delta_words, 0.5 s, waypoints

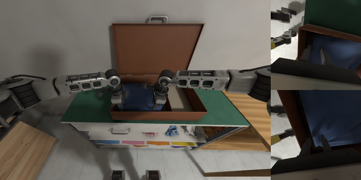R 111 457 313, -11 99 0, 1 0 100, 33. L -82 457 314, 9 100 0, 1 0 100, 34. Base. Head 0 46. Camera 552, 0 72 69, 100 0 0

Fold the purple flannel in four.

R right 1 up 55 near 1 tipaway 0 L left 2 up 55 near 1 tipaway 0 B500500500
